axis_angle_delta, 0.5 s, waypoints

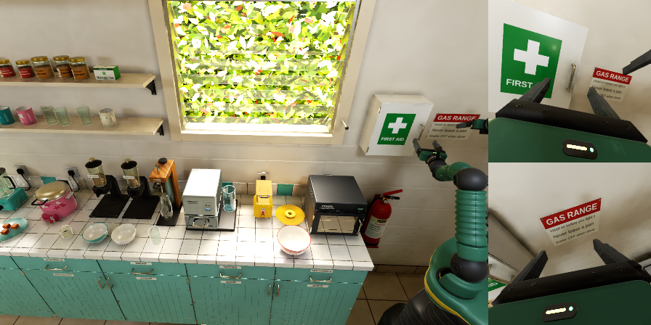R 496 -490 1598, 66 -56 -51, -64 -76 0, 108. L 575 -257 1525, 77 -63 10, -64 -77 0, 88. Base. Camera -84 1196 2228, 74 -39 -55, -46 -89 0

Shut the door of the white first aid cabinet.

done
